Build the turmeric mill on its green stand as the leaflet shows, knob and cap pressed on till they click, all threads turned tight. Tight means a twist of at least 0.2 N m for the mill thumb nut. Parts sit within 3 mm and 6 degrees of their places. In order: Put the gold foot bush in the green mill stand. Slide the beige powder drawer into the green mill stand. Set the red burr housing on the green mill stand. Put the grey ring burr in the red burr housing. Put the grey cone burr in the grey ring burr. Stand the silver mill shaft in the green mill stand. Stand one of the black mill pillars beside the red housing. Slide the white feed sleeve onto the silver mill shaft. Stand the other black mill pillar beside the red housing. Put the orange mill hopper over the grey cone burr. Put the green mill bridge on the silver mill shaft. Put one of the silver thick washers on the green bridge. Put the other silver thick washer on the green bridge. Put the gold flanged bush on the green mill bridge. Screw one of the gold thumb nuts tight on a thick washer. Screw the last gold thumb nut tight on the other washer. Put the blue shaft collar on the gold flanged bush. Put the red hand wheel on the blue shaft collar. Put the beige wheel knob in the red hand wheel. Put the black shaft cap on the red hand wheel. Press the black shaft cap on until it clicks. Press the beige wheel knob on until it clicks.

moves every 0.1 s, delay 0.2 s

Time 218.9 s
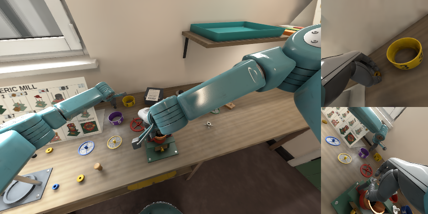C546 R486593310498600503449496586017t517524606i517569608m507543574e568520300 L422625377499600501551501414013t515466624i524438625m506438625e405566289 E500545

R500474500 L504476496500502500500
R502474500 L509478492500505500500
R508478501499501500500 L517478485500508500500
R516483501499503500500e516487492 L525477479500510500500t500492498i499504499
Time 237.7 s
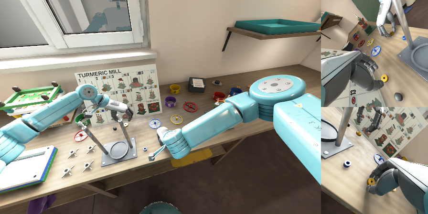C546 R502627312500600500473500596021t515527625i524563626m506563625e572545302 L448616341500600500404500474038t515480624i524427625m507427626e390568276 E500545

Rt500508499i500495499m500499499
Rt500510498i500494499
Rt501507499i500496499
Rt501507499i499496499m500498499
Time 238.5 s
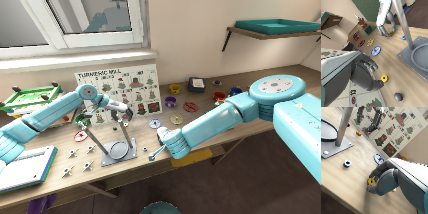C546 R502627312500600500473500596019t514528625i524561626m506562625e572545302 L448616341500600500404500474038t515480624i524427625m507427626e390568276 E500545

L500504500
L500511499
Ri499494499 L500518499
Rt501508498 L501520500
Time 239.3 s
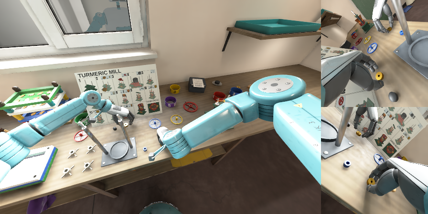C546 R502627312500600500473500596019t515528624i525561626m506562625e572545302 L448625341500600500404500474038t515480624i524427625m507427626e391572275 E500545

hold
hold
Rt501510498 Lt500494500i500505500m500506500
hold
Li500505500m500506500
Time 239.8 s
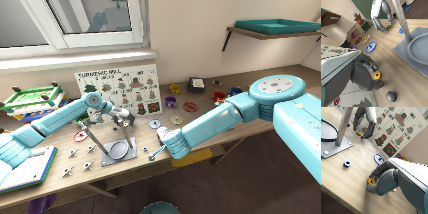C546 R502627312500600500473500596019t515528624i524562626m506562625e572545302 L448627341500600500403500474038t515480624i524427625m507427626e391573275 E500545

Lt500496500i500505500m500506500
Lt500496500i500505500m500506500
Li500505500m500506499
Lt500496500i500505500m500506499
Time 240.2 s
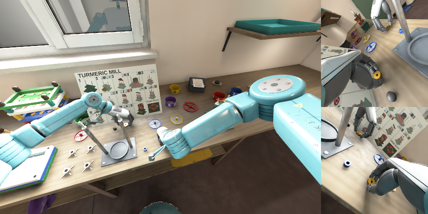C546 R502627312500600500473500596019t515528624i524562626m506562625e572545302 L448627341500600500404500474024t515474624i524433625m507435626e391573275 E500545

Lt500501500i500505500m500501499
Li500503500
Lt500495499i500501499m499503499
Lt501489498i499501499m499504499
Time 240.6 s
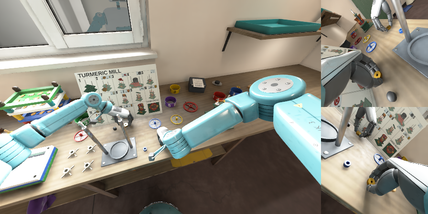C546 R502627312500600500473500596019t515528624i524562626m506562625e572545302 L448627341500600500404500474021t515474625i524438626m507438626e391573275 E500545

Lt501490498
Li499502499
Lt500493498i500503499
Lm500504498
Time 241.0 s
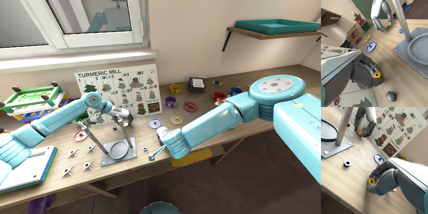C546 R502627312500600500473500596019t515528624i524562626m506562625e572545302 L448627341500600500404500474019t515472624i524438625m506438626e391573275 E500545

hold
hold
hold
hold
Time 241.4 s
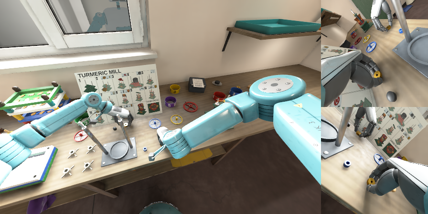C546 R502627312500600500473500596019t515528624i524562626m506562625e572545302 L448627341500600500404500474019t515472624i524438625m506438625e391573275 E500545

L501500500
hold
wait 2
R500491500 L500491500
R501481500 L500481500500499500500
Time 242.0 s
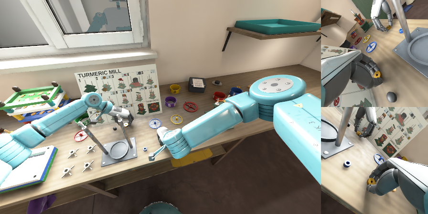C546 R502627312500600500473500596019t515528624i524562626m506562625e572545302 L449627341500600500404500474019t515472624i524438625m506438625e391573275 E500545

R505476502500497500500 L501474500501494500500
R510477505500494500500 L502474500500488500500
R519477510500490500500e530474492 L504474500500484500500
R528476514500487500500e539470486 L505474500500482500500t500492498i499504499
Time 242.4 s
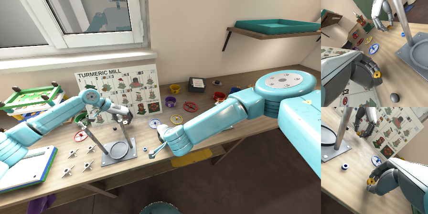C546 R503620313500600500470500596019t515528624i524562626m506562625e577538301 L449619341500600500405500468019t515472624i524438625m506438625e389570275 E500545

R536474517500484500500e548470478 L505474499500481500500m500505498
R540473519500483500500e549468472 L505474499500481499500t500491498
R542473520499482500500e545474469 L506474499500481499500
R542473521499482500500e544485467 L506474499500480500500e496490503
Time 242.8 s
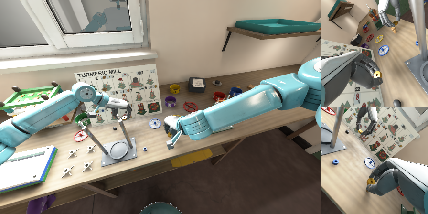C546 R513611318501600500455500589019t515528625i524562626m506562625e590529296 L450610341500600500415500448019t515472624i524438625m506438625e386566273 E500545

R541474522500482500500e540496468 L506476499499481500500e499490505
R541474521501481500500e532497471 L506475499500482500500e500494503
R541475520500482499500e526502475 L506476498500482500500t500492498m500505499e504492507
R540475521500482499500e523511481 L506476499500481500500t500493499m500504499
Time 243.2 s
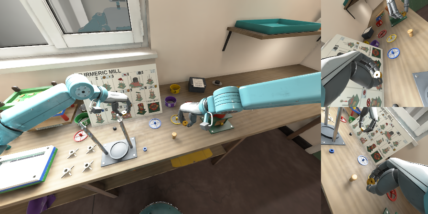C546 R530600326500600500434500575019t515528625i524562626m506562625e608522283 L453599340500600500432500427019t515472624i524438625m506438625e384562274 E500545

R541476521500481500500e518515484 L506475500500481500500t500492498m500505498
R543477520500481500500e510513492 L506475499500481500500t500493498i500503499m500505498
R541478519500482500500e504507497 L506474499500481500500t500491498
R537481518500483500500 L506475499500481500500t500492498
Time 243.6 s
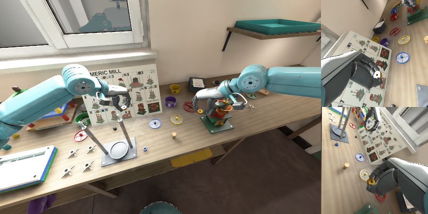C546 R549588337500600500415500553019t515528625i524562626m506562625e619527273 L455588340500600500457500410019t515472624i524438625m507438625e387558279 E500545

R532485516500485500500 L507474499500481500500t500493499m499504499
R527490513500488499500 L507475499500481500500
R521495510500491499500 L506474500500481500500
R514500507500493500500i499493498 L506475499500481500500
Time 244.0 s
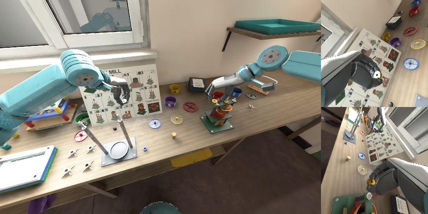C546 R563581343499600500406499535019t515528625i524562626m506562625e618529274 L458578340500600500480500402019t515472624i524439625m507438626e392555283 E500545

R508502504501496500500 L506475499500481500500e519480516
L507475499500481500500e517473514
L505478499500483500500e515471511
L504482499500487500500e511474507
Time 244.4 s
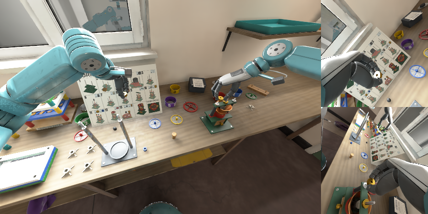C546 R569580346499600500403499525018t515528625i524562626m506562625e617530276 L460568339500600501507501400019t515472625i524439625m506438626e399549290 E500545

L502490500500492500500e507484504
L501496500e502493501
hold
hold
